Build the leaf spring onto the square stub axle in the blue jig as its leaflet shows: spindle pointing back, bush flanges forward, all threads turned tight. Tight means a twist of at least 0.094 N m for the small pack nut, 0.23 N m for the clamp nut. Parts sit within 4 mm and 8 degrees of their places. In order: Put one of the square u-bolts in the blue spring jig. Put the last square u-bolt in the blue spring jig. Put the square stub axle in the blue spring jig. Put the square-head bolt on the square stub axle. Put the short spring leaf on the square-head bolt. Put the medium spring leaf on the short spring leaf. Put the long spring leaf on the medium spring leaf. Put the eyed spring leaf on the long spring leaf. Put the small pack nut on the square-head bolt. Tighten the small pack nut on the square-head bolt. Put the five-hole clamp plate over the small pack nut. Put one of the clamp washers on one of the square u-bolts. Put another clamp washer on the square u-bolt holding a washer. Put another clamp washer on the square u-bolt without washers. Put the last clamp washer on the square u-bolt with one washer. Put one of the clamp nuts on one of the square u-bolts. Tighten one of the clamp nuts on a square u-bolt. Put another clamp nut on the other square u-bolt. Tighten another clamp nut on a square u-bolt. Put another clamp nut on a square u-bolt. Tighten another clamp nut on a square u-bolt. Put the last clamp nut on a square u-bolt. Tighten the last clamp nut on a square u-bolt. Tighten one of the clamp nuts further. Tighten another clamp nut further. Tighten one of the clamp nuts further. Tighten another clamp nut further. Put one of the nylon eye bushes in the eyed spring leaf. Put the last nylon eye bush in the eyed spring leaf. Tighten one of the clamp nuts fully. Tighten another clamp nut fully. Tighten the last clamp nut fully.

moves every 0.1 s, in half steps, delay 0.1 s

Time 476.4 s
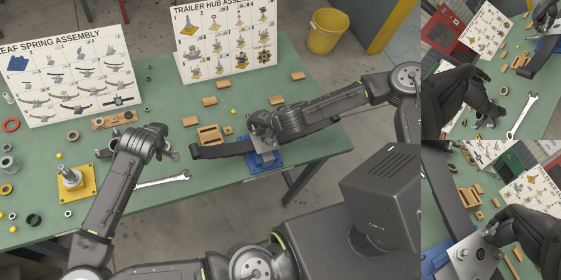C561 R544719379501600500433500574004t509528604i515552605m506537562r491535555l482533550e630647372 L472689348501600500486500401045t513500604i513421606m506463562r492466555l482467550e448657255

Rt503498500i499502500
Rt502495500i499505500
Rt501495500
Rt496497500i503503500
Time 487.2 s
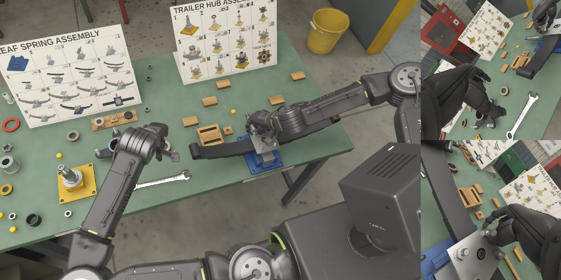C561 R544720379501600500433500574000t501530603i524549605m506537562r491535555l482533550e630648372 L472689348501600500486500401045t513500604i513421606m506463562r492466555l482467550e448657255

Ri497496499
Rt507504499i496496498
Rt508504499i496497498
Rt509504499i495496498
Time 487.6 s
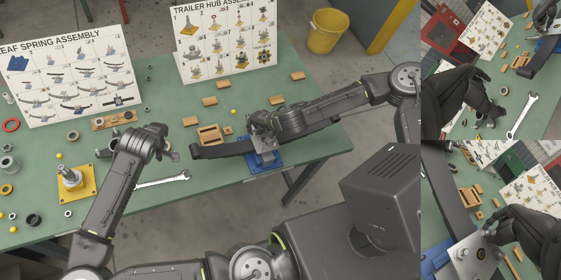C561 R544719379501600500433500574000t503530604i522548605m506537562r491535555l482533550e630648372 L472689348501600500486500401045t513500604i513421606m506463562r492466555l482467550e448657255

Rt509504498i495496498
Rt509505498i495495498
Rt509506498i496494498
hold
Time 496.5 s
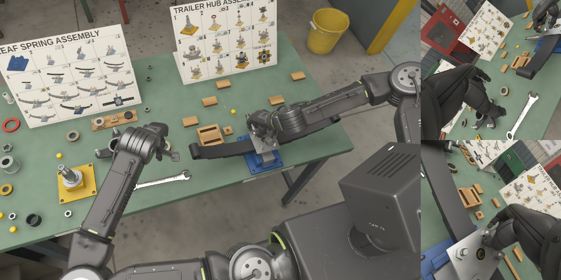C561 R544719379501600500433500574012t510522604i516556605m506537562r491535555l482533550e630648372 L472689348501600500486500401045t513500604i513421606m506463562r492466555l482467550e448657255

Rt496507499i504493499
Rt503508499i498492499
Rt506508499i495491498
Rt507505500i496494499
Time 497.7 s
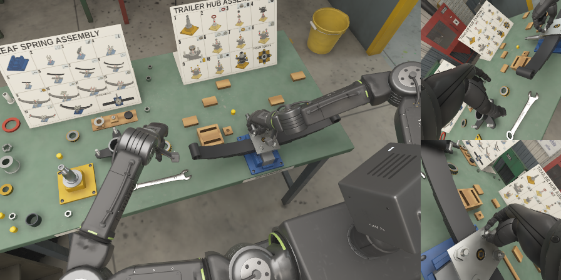C561 R544719379500600500433500574000t507531603i518548605m506537562r491535555l482533550e630647372 L472689348501600500486500401045t513500604i513421606m506463562r492466555l482467550e448657255

Rt502496501i498504501
Rt501493501i500506501
Rt500492501i500508501
Rt498494500i503505500
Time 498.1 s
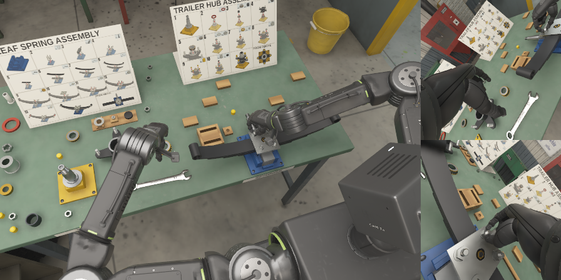C561 R544719379500600500433500574002t509529603i516551605m506537562r491535555l482533550e630647372 L472689348501600500486500401045t513500604i513421606m506463562r492466555l482467550e448657255

R503500499t495498500i506501500
Rt492503500i508497500
Rt492505500i507495500
Rt496506500i503494500
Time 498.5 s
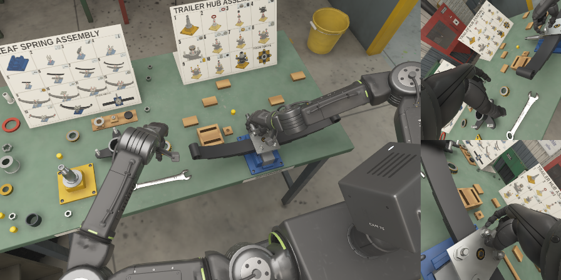C561 R544719379501600500433500574009t504524604i522555605m506537562r491535555l482533550e630647372 L472689348501600500486500401045t513500604i513421606m506463562r492466555l482467550e448657255

Rt502507500i499493499
Rt506508499i495492498
Rt507508499i495492498
Rt506504500i497496499
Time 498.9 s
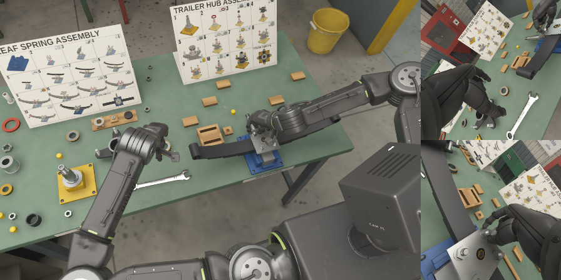C561 R544719379501600500433500574000t502531604i523547605m506537562r491535555l482533550e630647372 L472689348501600500486500401045t513500604i513421606m506463562r492466555l482467550e448657255

hold
Rt505502500i498497499
hold
Rt505502499i498498499
Ri498498499
Rt505502499i498498499
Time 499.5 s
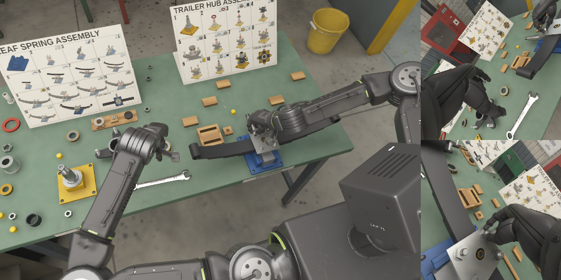C561 R544719379500600500433500574000t505532604i520546605m506537562r491535555l482533550e630647372 L472689348501600500486500401045t513500604i513421606m506463562r492466555l482467550e448657255

Ri498499499
R503502499
Rt498495501i501506501
Rt497493501i503507501
Ri504507501
Rt497497500i504503500
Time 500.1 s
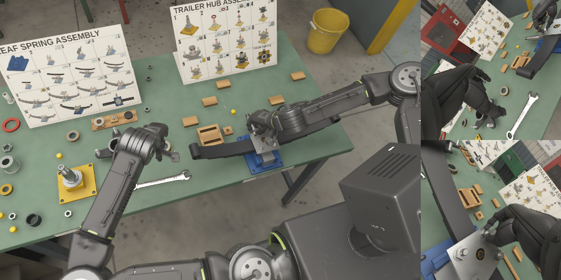C561 R544719379500600500433500574002t505529604i520550605m506537562r491535555l482533550e630647372 L472689348501600500486500401045t513500604i513421606m506463562r492466555l482467550e448657255

Rt496501500i504499500
Rt496503500i504497500
Rt498504500i502497500
Rt502505499i499495499
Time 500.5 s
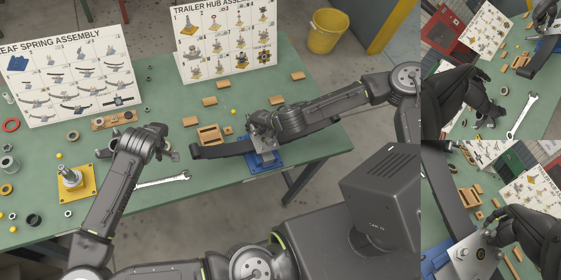C561 R544719379501600500433500574005t500527604i525552605m506537562r491535555l482533550e630647372 L472689348501600500486500401045t513500604i513421606m506463562r492466555l482467550e448657255

Rt505507499i495493499
Rt507507499i495492498
Rt506504500i496495499
hold
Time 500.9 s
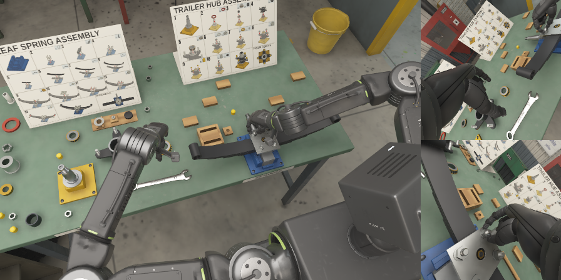C561 R544719379501600500433500574000t503532604i522547605m506537562r491535555l482533550e630647372 L472689348501600500486500401045t513500604i513421606m506463562r492466555l482467550e448657255

Ri498497499
hold
Rt504502499i499499499
hold
Rt504502499
Ri499499500
Rt504502500
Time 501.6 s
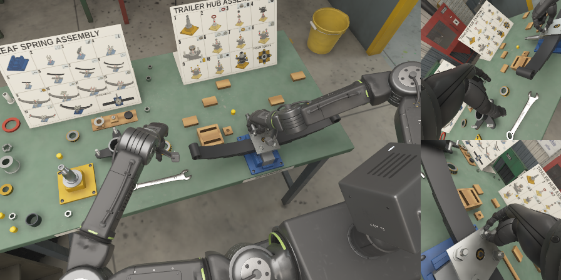C561 R544719379500600500433500574000t506532603i520546604m506537562r491535555l482533550e630647372 L472689348501600500486500401045t513500604i513421606m506463562r492466555l482467550e448657255

Rt502502500
Rt499498500i501503500
Rt496494501i503507501
Ri504508501
Rt500493500i500508501
Rt505494500i495505500
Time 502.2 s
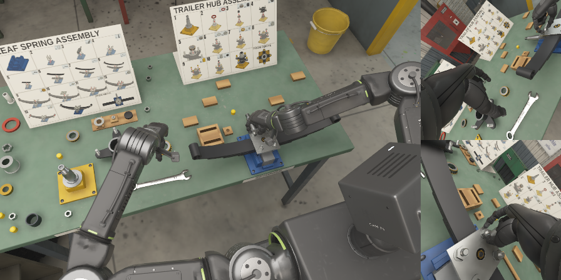C561 R544719379501600500433500574003t503528604i522551605m506537562r491535555l482533550e630647372 L472689348501600500486500401045t513500604i513421606m506463562r492466555l482467550e448657255

Rt509495500i491504500
Rt501500500i499500500
Rt500501500i499500500
Rt503499500i497501500r500499500
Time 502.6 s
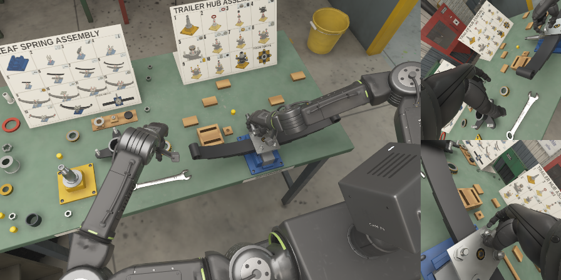C561 R544719379501600500433500574011t509522604i516556605m506537562r491535555l482533550e630647372 L472689348501600500486500401045t513500604i513421606m506463562r492466555l482467550e448657255

Rt506498500l501499500
R503494499
R503478499i498500500
R503462499
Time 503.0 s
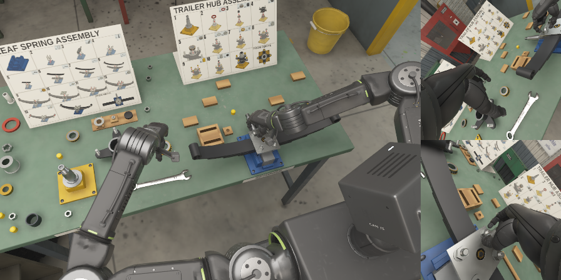C561 R544719379501600500433500574012t512522604i513557605m506537562r491534555l482533550e630647372 L472689348501600500486500401045t513500604i513421606m506463562r492466555l482467550e448657255

R503448499e509464492
R503446499
R503462499
hold
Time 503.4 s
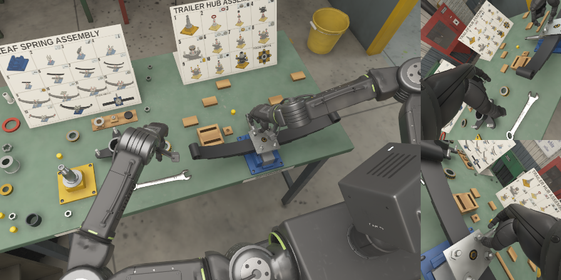C561 R544711379500600500433500574012t513522604i513557605m506537562r491534555l482533550e631642370 L472689348501600500486500401045t513500604i513421606m506463562r492466555l482467550e448657255

R503494499
hold
hold
B500501499
B501505493
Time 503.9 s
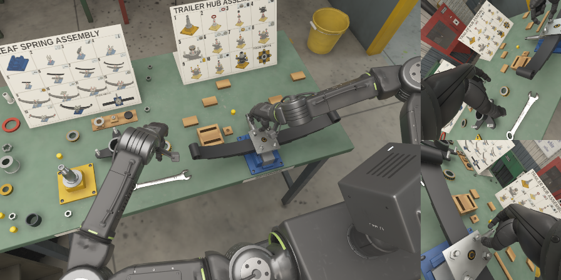C561 R544709379501600500433500574012t513522604i513557605m506537562r491534555l482533550e632641370 L472689348501600500486500401045t513500604i513421606m506463562r492466555l482467550e448657255

B502511482
B504519469
B506526457
B508533447
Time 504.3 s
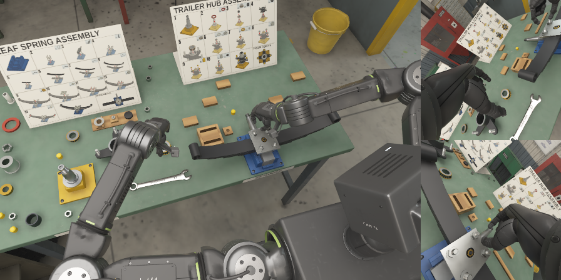C561 R546709380500600500437500578012t513522604i513557605m506537562r491534555l482533550e633641367 L473689353500600500481500402045t513500604i513421606m506463562r492466555l482467550e443657261

B510538438
B511542431
B512545427
B512547424
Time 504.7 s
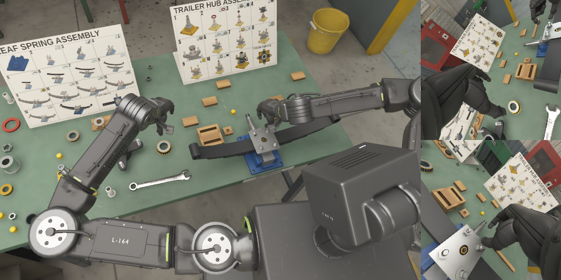C561 R550709383501600500449500586012t513522604i513557605m506537562r491534555l482533550e634641355 L473689368500600500466500406045t513500604i513421606m506463562r492466555l482467550e428657286

B513547423
B512546425
B511543429
B510540434
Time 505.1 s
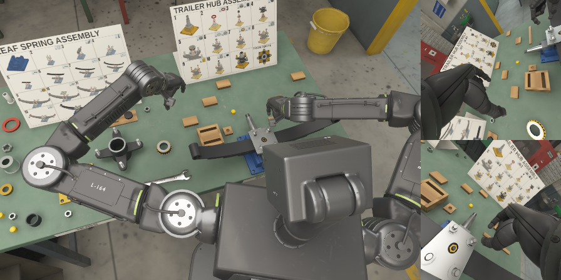C561 R558709387501600500473500596012t513522604i513557605m506537562r491534555l482533550e632641341 L479689393500600499443500418045t513500604i513421606m506463562r492466555l482467550e416657320

B509536442
B508530451
B506523462
B503516474
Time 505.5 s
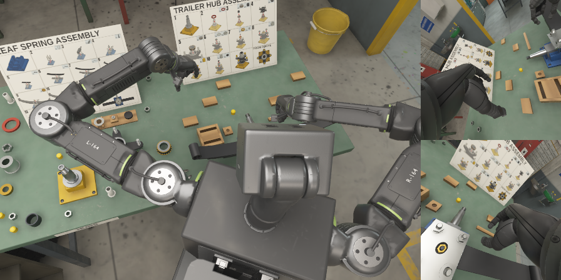C561 R564709389501600500489500599012t513522604i513557605m506537562r491534555l482533550e629641329 L487689407500600499431500428045t513500604i513421606m506463562r492466555l482467550e413657347

B501508487
hold
hold
hold
